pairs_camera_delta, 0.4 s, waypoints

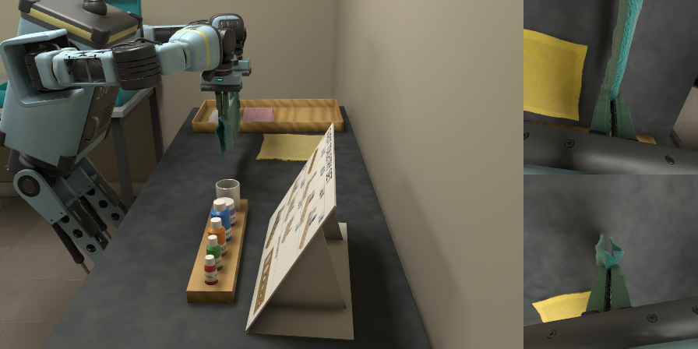R -112 -173 1453, 2 92 40, -99 -4 12, 4. L -89 -251 1626, 3 92 39, -99 -3 13, 4. Base. Camera 624, -2 -92 -40

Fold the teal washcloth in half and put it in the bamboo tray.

R: position x=+1 y=+0 z=+1 rotation rx=-0.2 ry=+0.0 rz=+0.1 grip=-3 | L: position x=+0 y=+0 z=+2 rotation rx=+0.0 ry=-0.1 rz=+0.1 grip=-2 | base forward=+11 left=+33 turn_left=+0.7
